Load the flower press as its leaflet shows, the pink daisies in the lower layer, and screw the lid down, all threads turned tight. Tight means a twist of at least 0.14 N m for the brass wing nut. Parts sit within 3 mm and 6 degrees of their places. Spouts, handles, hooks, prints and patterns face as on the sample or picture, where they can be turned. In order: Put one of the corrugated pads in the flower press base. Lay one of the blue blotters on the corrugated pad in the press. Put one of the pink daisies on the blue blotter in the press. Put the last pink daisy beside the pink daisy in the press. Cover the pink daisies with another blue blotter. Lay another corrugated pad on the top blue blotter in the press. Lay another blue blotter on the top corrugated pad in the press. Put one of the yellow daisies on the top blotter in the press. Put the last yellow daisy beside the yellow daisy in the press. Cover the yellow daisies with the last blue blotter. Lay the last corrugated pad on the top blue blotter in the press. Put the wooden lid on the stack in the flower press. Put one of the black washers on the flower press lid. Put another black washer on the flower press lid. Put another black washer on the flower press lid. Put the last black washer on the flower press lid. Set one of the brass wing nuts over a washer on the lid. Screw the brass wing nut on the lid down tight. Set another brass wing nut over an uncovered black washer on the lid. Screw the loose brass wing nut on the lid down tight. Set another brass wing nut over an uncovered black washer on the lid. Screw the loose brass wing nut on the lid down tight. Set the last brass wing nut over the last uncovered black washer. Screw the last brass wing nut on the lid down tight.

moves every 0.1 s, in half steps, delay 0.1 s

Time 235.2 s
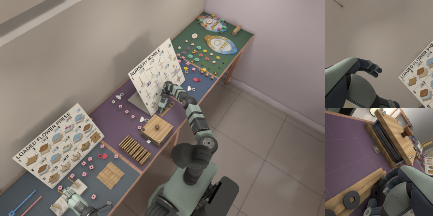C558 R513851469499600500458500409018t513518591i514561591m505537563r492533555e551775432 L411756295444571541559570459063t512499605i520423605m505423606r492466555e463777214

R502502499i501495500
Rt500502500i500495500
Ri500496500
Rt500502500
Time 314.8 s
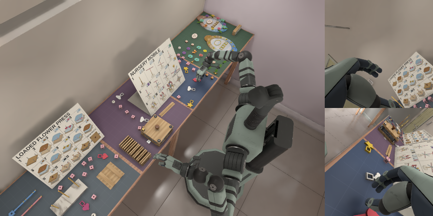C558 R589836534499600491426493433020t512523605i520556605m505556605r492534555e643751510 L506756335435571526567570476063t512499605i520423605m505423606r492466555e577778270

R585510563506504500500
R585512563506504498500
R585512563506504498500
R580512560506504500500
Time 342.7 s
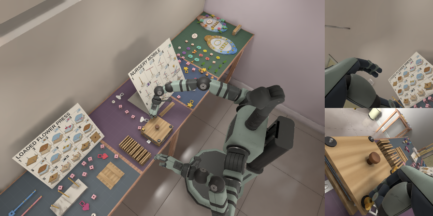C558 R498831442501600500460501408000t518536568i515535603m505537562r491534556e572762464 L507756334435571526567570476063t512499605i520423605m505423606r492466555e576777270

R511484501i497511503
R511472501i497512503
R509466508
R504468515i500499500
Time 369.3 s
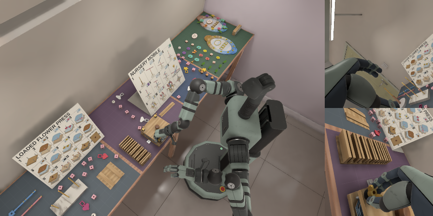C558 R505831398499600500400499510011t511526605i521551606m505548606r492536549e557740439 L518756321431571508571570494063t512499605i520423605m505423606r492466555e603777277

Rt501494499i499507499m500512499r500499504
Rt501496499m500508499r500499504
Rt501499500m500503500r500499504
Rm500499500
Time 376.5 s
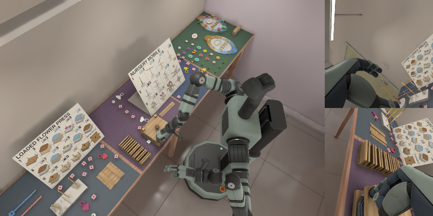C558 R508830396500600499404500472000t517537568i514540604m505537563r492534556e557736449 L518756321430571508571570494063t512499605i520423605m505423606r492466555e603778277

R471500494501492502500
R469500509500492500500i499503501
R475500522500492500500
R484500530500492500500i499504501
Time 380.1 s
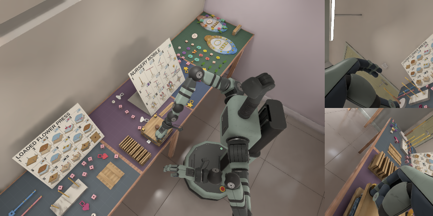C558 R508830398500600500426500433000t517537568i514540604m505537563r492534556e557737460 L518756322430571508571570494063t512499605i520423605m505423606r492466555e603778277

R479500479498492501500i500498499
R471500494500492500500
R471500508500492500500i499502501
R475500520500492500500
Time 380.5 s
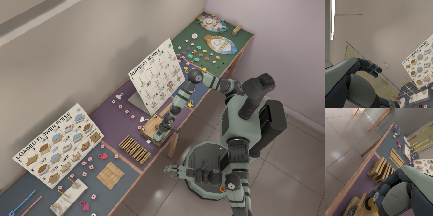C558 R504831394500600499431499428000t517537568i515535602m505537563r492534556e555740457 L518756321431571508571570494063t512499605i520423605m505423606r492466555e604777277

R481500528500492500500i499504501
R492500536500492500500i499505501
R504498536500492500500
R517498530501492502500i499504501
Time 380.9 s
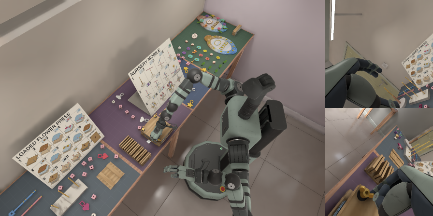C558 R501831398500600499435499424000t517537568i515539604m505537563r492534556e555741460 L518756321431571508571570494063t512499605i520423605m505423606r492466555e603777277

R528500519501492502500i499504501
R533500505500492500500
R533498492499492498500
R534500480499490498500i500499499
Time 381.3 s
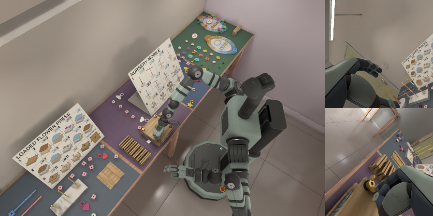C558 R505831402499600499439499421000t517537568i514546606m505537563r492534556e556739464 L518756321431572508571570494063t512499605i520423605m505423606r492466555e603777277

R532500468499488498500
R528500459499488498500i500497499
R523500452497486497500i501496499
R517498449497484497500i500497499
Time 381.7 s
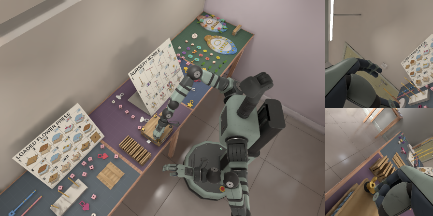C558 R504831401498600501442499418000t517537568i514541605m505537563r492534556e556738462 L517756323431572508571570494063t512499605i520423605m505423606r492466555e603778278

R510498455497484497500
R507496460497488497500i500501500
R511494466
Ri499506502
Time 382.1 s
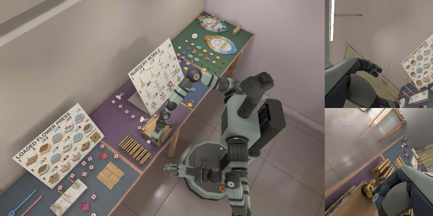C558 R502831399499600501448500415000t517535568i516531601m505537563r492534556e555741460 L518756322430571508571570494063t512499605i520423605m505423606r492466555e604778278

Ri498508503
Ri498509503
Ri498510504
R513494471i498511504
R510494478498498499500i498512505
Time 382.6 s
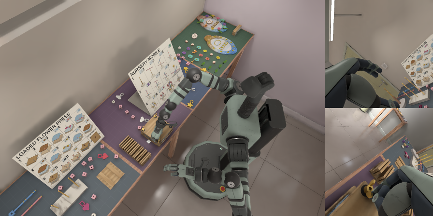C558 R502831399499600501448500414000t517535568i516531601m505537563r492534556e555741460 L518756322431572508571570494063t512499605i520423605m505423606r492466555e604778277

R508494491i497514505
R505490496500500500500i497515505
R501482498i497517505
R503476497i497518505
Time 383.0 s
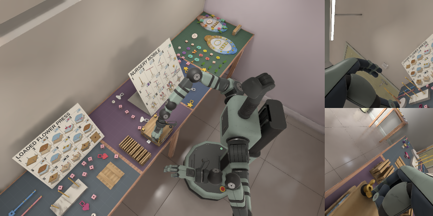C558 R502830399499600501449501414000t517537568i515535602m505537563r492534556e555741461 L518756321430571508571570494063t512499605i520423605m505423606r492466555e604778277

R506474498i498510503
R510474499i500500501
R515480496i501492498
R515488496i501491498
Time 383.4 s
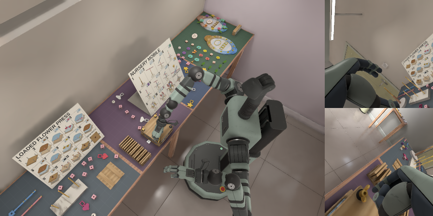C558 R503826398499600501449501414000t517537568i513550607m505537563r492534556e556737461 L518756321431571508571570494063t512499605i520423605m505423606r492466555e604778277

Ri501494498
R502496499
hold
hold
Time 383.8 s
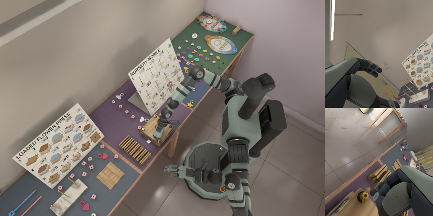C558 R505824397499600501449500414000t517537568i515540604m505537563r492534556e557736461 L518756321431571508571570494063t512499605i520423605m505423606r492466555e603777277

R487506504498500501500
R472516504
R478524504498500501500e484534501
R493526504
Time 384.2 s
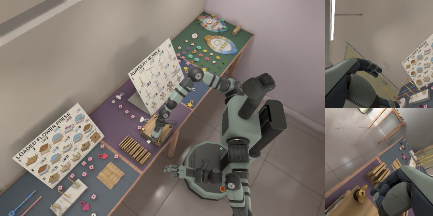C558 R502826398499600500448500414000t517537568i514540604m505537563r492534556e556739460 L518756321430571508571570494063t512499605i520423605m505423606r492466555e603777277

R502520508
R505510511
R513504515498502501500
R518500520
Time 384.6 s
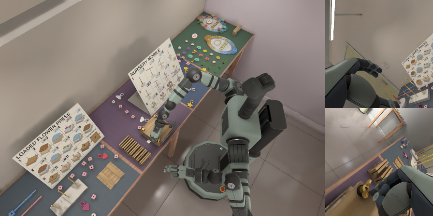C558 R501830399499600500448499414000t517537568i514540604m505537563r492534556e554742461 L518756321431571508571570494063t512499605i520423605m505423606r492466555e603777277

R523500516500504500500
R528498509
R530498496500504500500i499503501
R533500484499504498500i500497499
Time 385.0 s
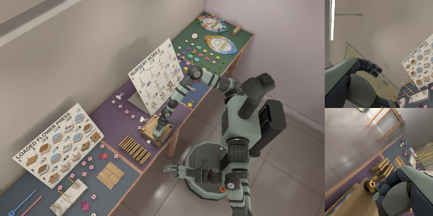C558 R505830402499600499446499416000t517537568i514544606m505537563r492534556e556740465 L518756321431572508571570494063t512499605i520423605m505423606r492466555e603778277

R531500472499502498500
R530500460499500498500i501492498
R524500453499498496500
R517500449496498495500i501495498
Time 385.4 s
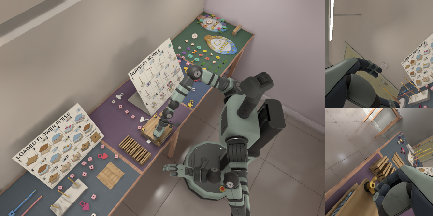C558 R504831401497600501441499419000t517537568i514542605m505537563r492534556e556738463 L517756323431572508571570494063t512499605i520423605m505423606r492466555e603778278

R511498453
R507496460495498497500
R510494464i499506503
Ri498509504
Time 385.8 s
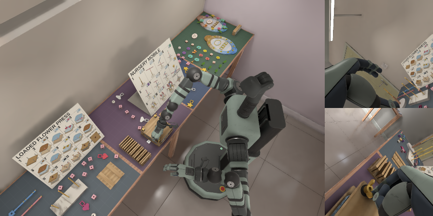C558 R502831399498600501440500420000t517537568i516531600m505537563r492534556e555740460 L518756322431572508571570494063t512499605i520423605m505423606r492466555e604778278

hold
Ri499508503
R515494466i499509503
R514494469i498510503
R512494476498498499500i498511504
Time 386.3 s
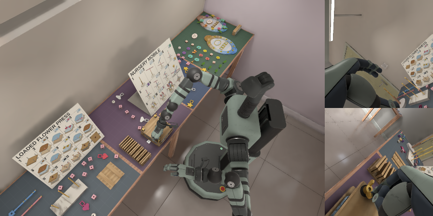C558 R502831399499600501440500420000t517535568i516531601m505537563r492534556e555741460 L518756322431572508571570494063t512499605i520423605m505423606r492466555e604778277

R508494485i498512504
R504494493500500500500i498513504
R501486496i498513504
R501478496i498513504
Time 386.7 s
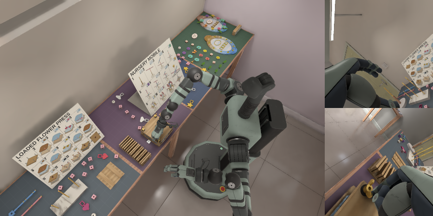C558 R502831399499600501440500420000t517536568i516534602m505537563r492534556e555740460 L518756321430571508571570494063t512499605i520423605m505423606r492466555e604778277

R505474494i498512503
R510474499i499503501
R514478498i500499500
R515484496i500498499
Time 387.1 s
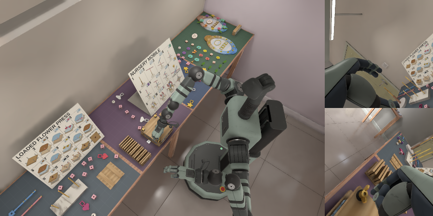C558 R504826398499600501440500420000t517537568i514543605m505537563r492534556e556737461 L518756321431571508571570494063t512499605i520423605m505423606r492466555e604778277

hold
Ri500499500
R502498501i500498500
Ri500499500
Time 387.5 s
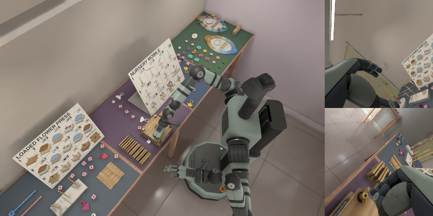C558 R505824397499600501440500420000t517537568i514541605m505537563r492534556e557735461 L518756321431571508571570494063t512499605i520423605m505423606r492466555e603777277

R504498501
R512502492498500501500i500501500
R518508484498500499500
R515520487
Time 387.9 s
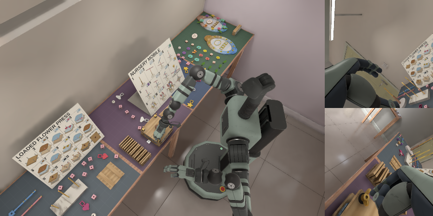C558 R506825396499600500440499420000t517537568i515539604m505537563r492534556e557735461 L518756321431571508571570494063t512499605i520423605m505423606r492466555e603777277

R507530496
R499526498i500501501
R498514499
R494504500
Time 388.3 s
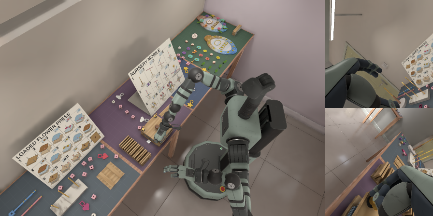C558 R507830394500600500440500420000t517537568i515539604m505537563r492534556e556738459 L518756321431571508571570494063t512499605i520423605m505423606r492466555e603777277

R490498503i499501500
R483498507
R474498510
R467498516
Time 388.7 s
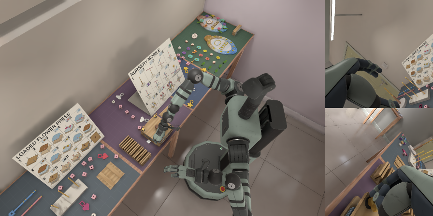C558 R505831394501600499441500419000t517537568i515536603m505537563r492534556e555740458 L519756321430571508571570494063t512499605i520423605m505423606r492466555e603777277

R462496521i499506503
R464496521i498508503
Ri498510504
hold
